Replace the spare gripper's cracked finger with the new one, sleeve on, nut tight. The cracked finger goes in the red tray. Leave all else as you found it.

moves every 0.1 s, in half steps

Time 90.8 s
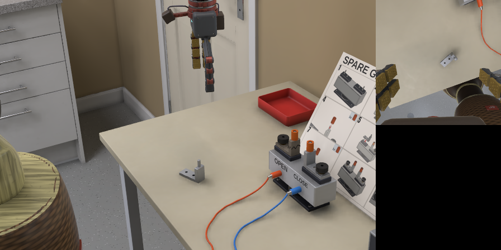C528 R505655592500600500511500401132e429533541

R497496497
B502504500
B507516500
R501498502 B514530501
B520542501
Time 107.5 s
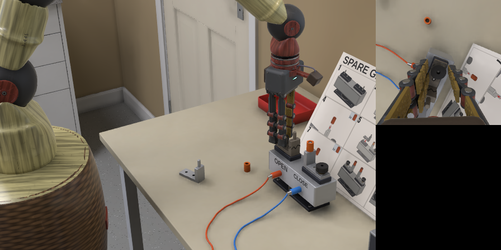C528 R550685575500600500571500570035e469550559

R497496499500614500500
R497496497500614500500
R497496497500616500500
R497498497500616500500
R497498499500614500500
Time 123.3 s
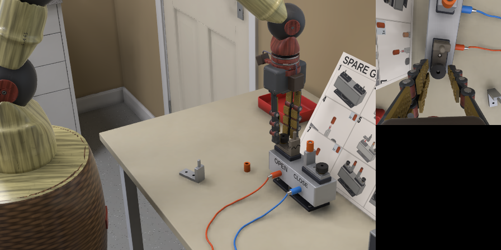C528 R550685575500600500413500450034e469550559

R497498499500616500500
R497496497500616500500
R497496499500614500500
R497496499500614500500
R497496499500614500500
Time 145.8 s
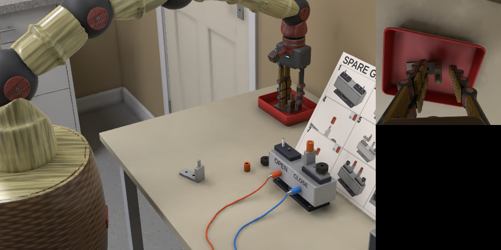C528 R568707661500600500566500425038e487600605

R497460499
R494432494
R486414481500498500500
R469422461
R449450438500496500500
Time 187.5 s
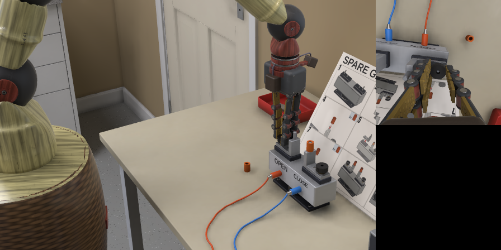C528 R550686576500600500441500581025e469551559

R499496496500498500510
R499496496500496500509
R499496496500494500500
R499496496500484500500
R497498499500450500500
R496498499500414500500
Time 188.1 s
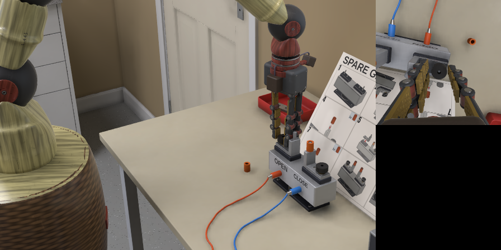C528 R550685575500600500428500570034e469551559

R496496499500394500500
R497496499500390500500
R499496498500390500500
R499498496500390500500
R497496497502390499500
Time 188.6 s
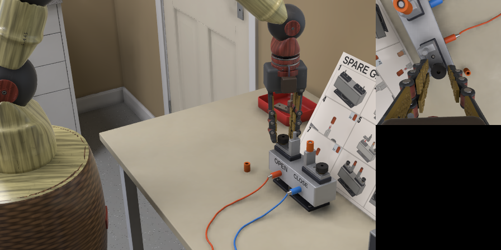C528 R550685575500600500402500480034e469551559

R497496497502390499500
R497496499500390500500
R497498499500390500500
R497498499500390500500
R499496496500390500500
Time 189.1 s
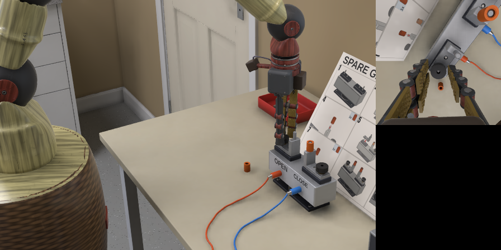C528 R550686575500600500463500407034e469551559

R499496498500390500500
R499496498500390500500
R497498499500390500500
R497496499500390500500
R497496499501390502500
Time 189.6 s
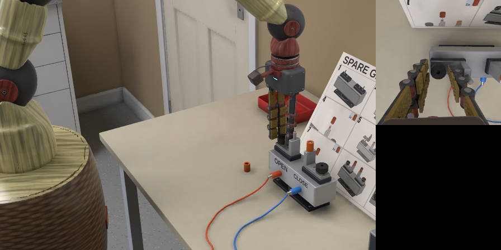C528 R550685575500600500557500418034e469551559

R497496497502390499500
R499498496502390499500
R499496496500390500500
R497496499500390500500
R498498501502390499500
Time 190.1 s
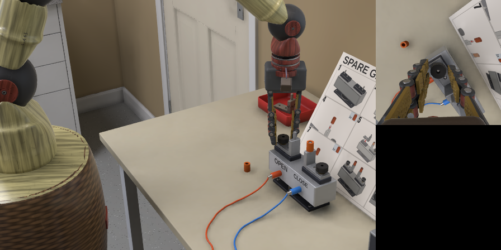C528 R550685575500600500600500503034e469551559

R497498499502390499500
R499496496500390500500
R499496496500390500500
R497496499502390499500
R497496499502390499500
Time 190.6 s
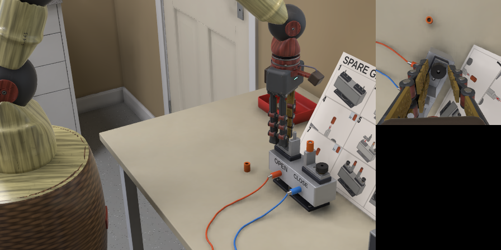C528 R550686575500600500552500585034e469551559

R497496499502398499500
R497496499500434500500
R497498499500474500500
hold
hold
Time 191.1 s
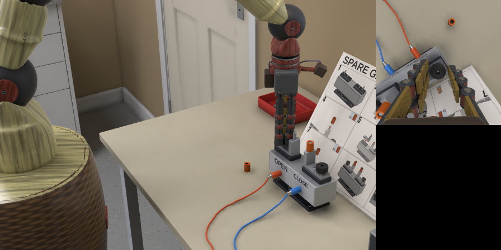C528 R550686576500600500506500600034e469551559

R499496496500502500481
Re513498500
R499496496501502497500
R497496499501504497500
R497496499500508500500
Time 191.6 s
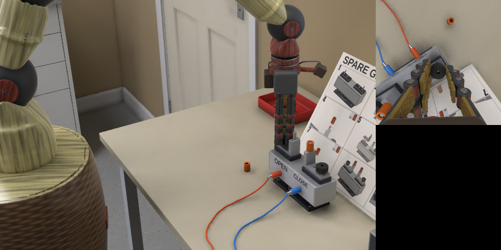C528 R550686576501600500508500600025e469550559

R497496497498518501500
R497496497500554500500
R497494497500590500500
R497494497500608500500
R497494497500612500500
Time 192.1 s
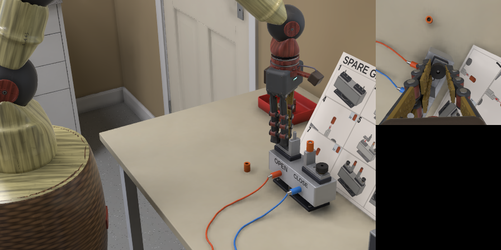C528 R550686575501600500567500574024e469550559

R497494497500612500500
R497494497500614500500
R497494497500614500500
R497494499501612502500
R497494499500612500500
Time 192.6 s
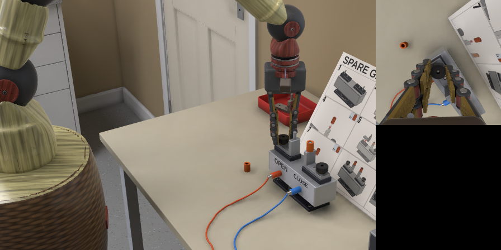C528 R550686575501600500598499482024e469550559

R497494499500612500500
R497494499501614502500
R497494499500614500500
R497494499500612500500
R497494499500612500500
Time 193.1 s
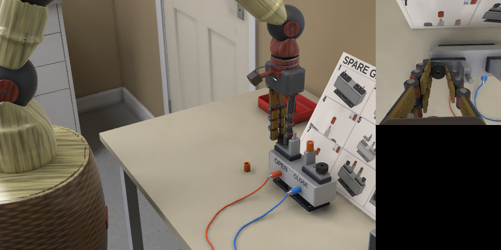C528 R550686575500600500546500411024e469550559

R499494498500612500500
R499494498500614500500
R499494498500614500500
R499494498500614500500
R499494498500612500500
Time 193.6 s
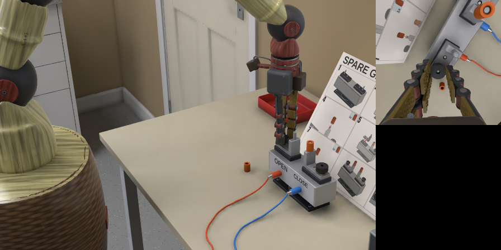C528 R550686575500600500441500420024e469550559

R499494498500612500500
R499494498500614500500
R499494498500616500500
R497496497500616500500
R499496496500616500500
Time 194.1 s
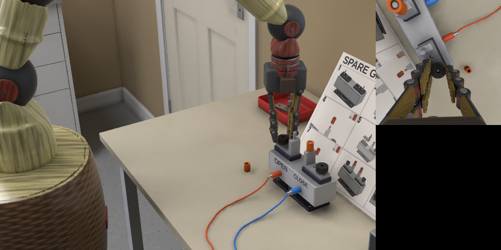C528 R550686576500600500400500506025e469551559

R498496494500618500500
R499496498500612500500
R499496496497598499500
R496496495500578500500
R499496496500546500500
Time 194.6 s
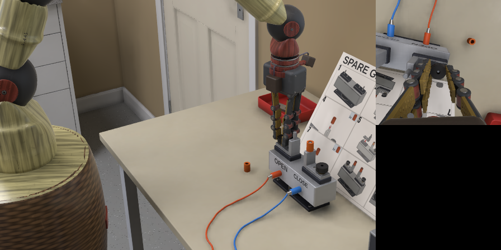C528 R550686575501600500434500575025e469550559

hold
hold
hold
R499496496500502500512
hold
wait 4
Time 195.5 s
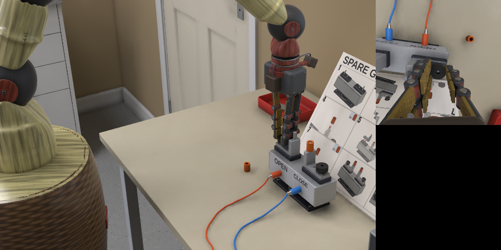C528 R550686575500600500440500580026e469551559

hold
hold
hold
hold
R497484499500496500500
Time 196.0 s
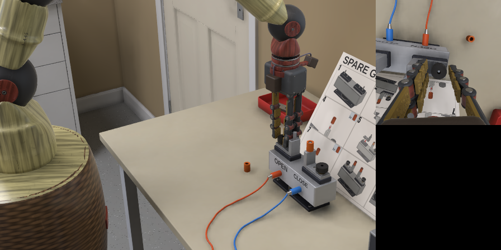C528 R550686575500600500440500580037e469550559

R497464499500488500500
R483452505500468500500
R457456517500442500500
R432474530500422500500
R417498536500414500500
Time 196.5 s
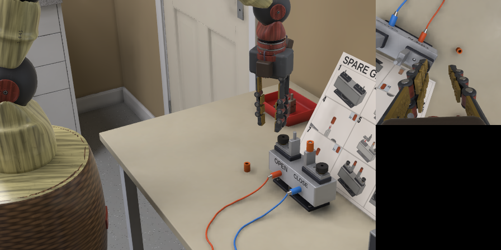C528 R540677580501600500411501546037e461544559

R421528535501412502500
R437554528501410502500
R459578515501410502500
R481590506503414501500
R492586500503426501500
